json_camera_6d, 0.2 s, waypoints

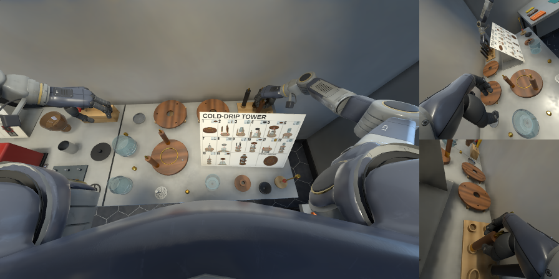R 276 -181 800, -4 38 92, -89 -44 14, 18, tips 15 32 124, 24 65 125, 6 65 125, -10 40 60, -21 40 55. L -389 -80 533, 5 38 92, -92 37 -11, 44, tips 15 -17 124, 24 -76 125, 6 -76 125, -10 -41 66, -21 -39 60. Base. Head -3 66. Camera 768, 0 -41 -91
{"right": {"position": [0.276, -0.181, 0.800], "rotation": [-0.460, 0.812, -0.359, -0.887, -0.440, 0.141], "gripper": 0.018, "thumb": [0.015, 0.032, 0.124], "index": [0.024, 0.065, 0.125], "middle": [0.006, 0.065, 0.125], "ring": [-0.010, 0.040, 0.060], "little": [-0.021, 0.040, 0.055]}, "left": {"position": [-0.389, -0.080, 0.533], "rotation": [0.382, 0.846, -0.372, -0.923, 0.370, -0.108], "gripper": 0.044, "thumb": [0.015, -0.017, 0.124], "index": [0.024, -0.076, 0.125], "middle": [0.006, -0.076, 0.125], "ring": [-0.010, -0.041, 0.066], "little": [-0.021, -0.039, 0.060]}, "base": [0.000, 0.000, 0.000], "head": [-0.051, 1.150]}

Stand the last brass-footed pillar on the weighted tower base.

{"right": {"position": [0.277, -0.187, 0.787], "rotation": [-0.460, 0.812, -0.359, -0.887, -0.440, 0.141], "gripper": 0.003, "thumb": [0.016, 0.043, 0.121], "index": [0.023, 0.059, 0.124], "middle": [0.006, 0.059, 0.123], "ring": [-0.010, 0.041, 0.058], "little": [-0.021, 0.040, 0.053]}, "left": {"position": [-0.390, -0.080, 0.533], "rotation": [0.382, 0.846, -0.372, -0.923, 0.370, -0.108], "gripper": 0.044, "thumb": [0.015, -0.016, 0.124], "index": [0.024, -0.076, 0.125], "middle": [0.006, -0.076, 0.125], "ring": [-0.010, -0.040, 0.066], "little": [-0.021, -0.039, 0.059]}, "base": [0.000, 0.000, 0.000], "head": [-0.050, 1.150]}
